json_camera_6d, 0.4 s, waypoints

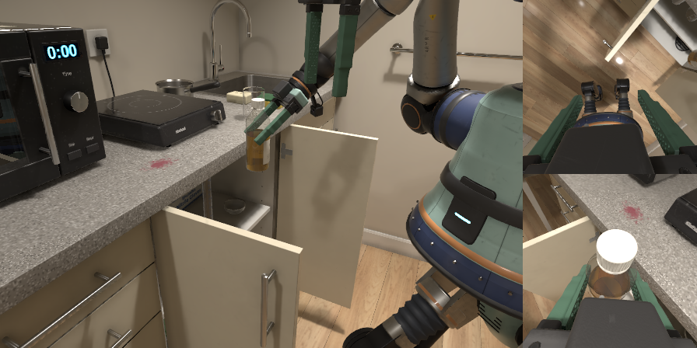R -15 -90 832, -70 72 1, -39 -39 83, 54. L 88 -131 509, -2 90 43, -30 -41 86, 80. Camera 1244, 2 -91 -42
{"right": {"position": [-0.015, -0.090, 0.832], "rotation": [-0.602, -0.575, -0.554, -0.389, -0.395, 0.832], "gripper": 0.054}, "left": {"position": [0.088, -0.131, 0.509], "rotation": [-0.953, 0.114, -0.282, -0.304, -0.410, 0.860], "gripper": 0.080}}

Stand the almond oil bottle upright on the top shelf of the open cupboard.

{"right": {"position": [-0.017, 0.004, 0.877], "rotation": [-0.601, -0.575, -0.554, -0.388, -0.396, 0.832], "gripper": 0.045}, "left": {"position": [0.087, -0.036, 0.553], "rotation": [-0.953, 0.114, -0.282, -0.303, -0.411, 0.860], "gripper": 0.080}}
